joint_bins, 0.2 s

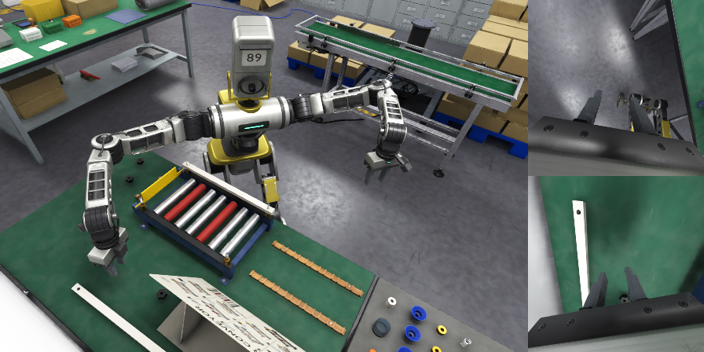R joints 111 72 -110 74 -87 87 122, 457 -525 101, 8 -4 -100, -85 52 -9, 32. L joints 137 64 -126 99 -70 95 30, 416 356 187, 0 0 -100, 0 -100 0, 48. Torso joints 292. Base. Camera 1043 -304 997, -66 25 -71, 31 95 5

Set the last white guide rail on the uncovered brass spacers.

114 112 129 70 133 122 130 75 128 128 128 128 128 128 128 112 128 128 128 128
